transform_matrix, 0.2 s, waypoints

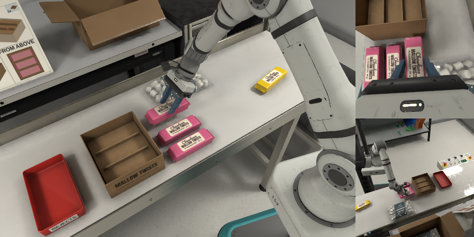R 363 -472 79, 55 16 -82, 27 -96 -1, 51. Base. Camera 485 198 784, -15 -64 -75, -96 28 -5
matrix: 0.791 0.268 0.550 0.363 0.216 -0.963 0.159 -0.472 0.573 -0.007 -0.820 0.079; gripper: 0.051
base: 0.000 0.000 0.000

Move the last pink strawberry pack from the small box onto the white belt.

matrix: 0.791 0.268 0.550 0.362 0.216 -0.963 0.159 -0.472 0.573 -0.007 -0.820 0.054; gripper: 0.047
